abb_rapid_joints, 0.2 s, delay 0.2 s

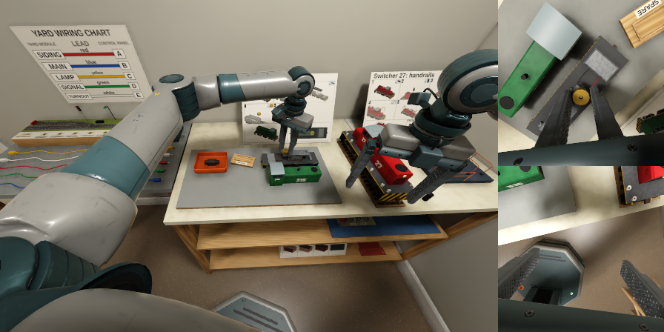R joints 100 44 -84 124 -77 97 -100, 486 -193 193, 0 0 -100, 0 -100 0, 128. L joints 89 19 -88 81 89 -91 -138, 676 65 86, 0 0 -100, 35 94 0, 29. Torso joints 631. Camera 132 26 556, 64 23 -73, 33 -94 0
T_ROB_R: MoveAbsJ [99.8,44.3,-83.8,123.5,-77.0,96.9,-99.6], vmax, fine, tool0;
T_ROB_R: g_MoveTo 128.0;
T_ROB_L: MoveAbsJ [88.9,19.1,-87.9,81.3,88.5,-91.5,-138.1], vmax, fine, tool0;
T_ROB_L: g_MoveTo 29.4;
Set_torso [631.0];

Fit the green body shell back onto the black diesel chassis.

T_ROB_L: MoveAbsJ [89.3,19.0,-87.7,81.2,88.8,-91.9,-138.6], vmax, fine, tool0;
T_ROB_L: g_MoveTo 58.3;
